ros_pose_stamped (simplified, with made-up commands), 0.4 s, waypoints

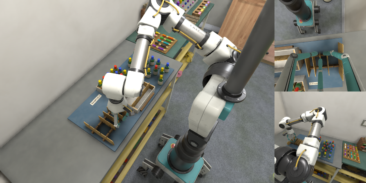R 350 209 921, 3 -1 -100, 52 85 1, 22, tips 0 -17 199, 15 9 200, -15 9 200. Base. Camera 45 449 1666, 38 -47 -80, -78 -62 0
pose: {position: {x: 0.3501, y: 0.2086, z: 0.9213}, orientation: {x: 0.271, y: 0.962, z: -0.001, w: 0.016}}
gripper: {position: 0.0224}
thumb: {thumb_x: 0.0000, thumb_y: -0.0175, thumb_z: 0.1994}
index: {index_x: 0.0152, index_y: 0.0091, index_z: 0.1995}
middle: {middle_x: -0.0150, middle_y: 0.0092, middle_z: 0.1996}
base: {forward: 0.0000, left: 0.0000, turn_left: 0.000}

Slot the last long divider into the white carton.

pose: {position: {x: 0.3336, y: 0.2931, z: 0.9168}, orientation: {x: -0.008, y: 1.000, z: 0.000, w: -0.001}}
gripper: {position: 0.0223}
thumb: {thumb_x: 0.0000, thumb_y: -0.0176, thumb_z: 0.1994}
index: {index_x: 0.0154, index_y: 0.0093, index_z: 0.1995}
middle: {middle_x: -0.0153, middle_y: 0.0094, middle_z: 0.1996}
base: {forward: 0.0000, left: 0.0002, turn_left: 0.000}
